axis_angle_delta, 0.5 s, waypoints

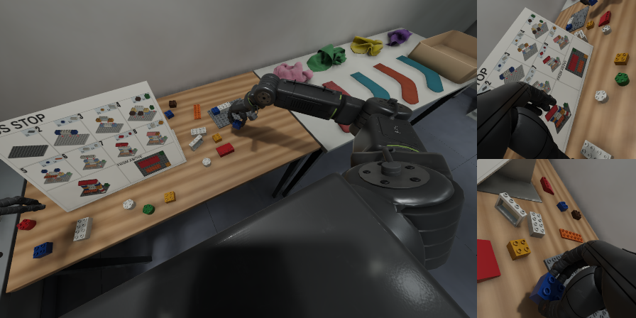R 518 -228 79, -1 0 -100, 83 56 -1, 26, tips 13 20 104, 20 59 105, 6 59 105, -8 34 48, -18 34 43. L 359 372 192, 0 0 -100, -76 64 0, 81, tips 13 10 103, 18 -89 104, 3 -90 105, -11 -90 102, -24 -88 86. Base. Camera 112 -30 560, 45 -23 -86, -45 -90 0

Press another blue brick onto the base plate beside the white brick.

right position: 12.9 -4.9 0.2; rotation: -0.03 0.00 -1.00 19.6; gripper: 1.1; thumb: 0.2 2.3 -0.7; index: -0.2 -1.3 -0.3; middle: -0.1 -1.2 -0.4; ring: 0.0 0.2 -0.2; little: 0.0 0.1 -0.1
left position: 0.0 0.0 0.0
base: 0.0 0.0 0.0
